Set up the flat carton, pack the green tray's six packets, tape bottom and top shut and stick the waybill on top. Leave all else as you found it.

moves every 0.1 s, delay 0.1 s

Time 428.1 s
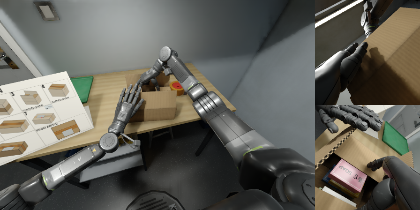C546 R488608382500600500401500488096t515490623i524606624m506607625r490540566l478539560e549580325 L470611358509543590469587462032t556396574i527353592m504345601r482355597l460376584e399607253 E483543

L491521496498500500500l500501502
Rm501498500 L492521490496500500500i500504505m501502502l499501502
L493521487493500499500i500506507
L497517485491500498500r500501502l501503504e491497493
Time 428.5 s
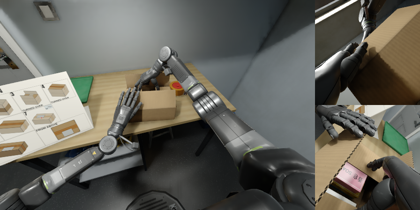C546 R488608382500600500401500488096t515490623i524606624m506606625r490540566l478539560e549580325 L467618356509546588469586459032t556396574i527355594m504344599r482353594l459376584e397609249 E483543

L499514486488500498500m501504505
L500511488485500499500i499504504m501504505l501500500
Rt501502501 L501507490482500499500i499503504m501505506r501505506
L501506491480500498500m500506507r501505506
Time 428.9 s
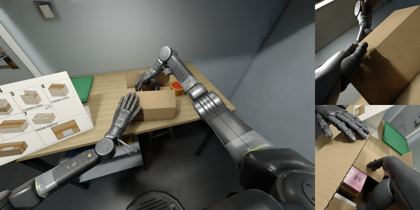C546 R488608382500600500401500488096t515490623i524606624m506606625r490540566l478539560e549580325 L467621351511557581471580447031t556396574i527357597m505344599r482352594l460378586e394606249 E483543

L501505491479500498500i500503504
L501505491479500498500i500503504m500506506
L501504491479500499500i500504504m500505506r500504504
Rm500498501 L501506492482500499500i501503503m500505506
